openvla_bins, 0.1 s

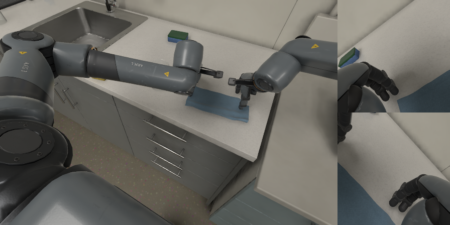R 260 -52 629, 3 62 78, 21 -77 61, 60, tips 17 10 123, 27 85 125, 6 89 124, -13 40 67. L 90 -102 666, -2 61 79, -26 76 -59, 59, tips 17 -9 124, 27 -84 125, 6 -85 124, -13 -40 67. Camera 489, 0 -62 -79

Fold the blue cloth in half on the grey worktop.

129 126 128 128 128 131 106 128 130 128 128 125 128 128 125 128 128 128 128 130 125 128 128 133 133 97 128 127 128 128 131 128 128 131 128 128 128 128
